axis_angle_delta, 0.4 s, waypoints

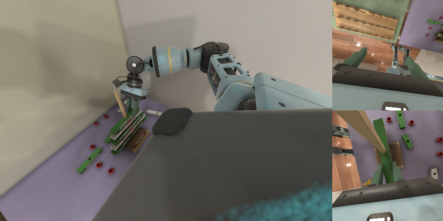R 473 -332 170, 0 45 -89, 100 0 0, 24. L 372 344 548, 0 0 -100, 0 -100 0, 110. Base. Head -63 45. Camera 153 -72 549, 33 -63 -71, -89 -46 0

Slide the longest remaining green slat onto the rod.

right position: 0.0 0.0 -0.1; rotation: -0.95 0.30 0.00 0.7; gripper: 3.8
left position: 0.0 0.0 0.0
base: 0.0 0.0 0.0
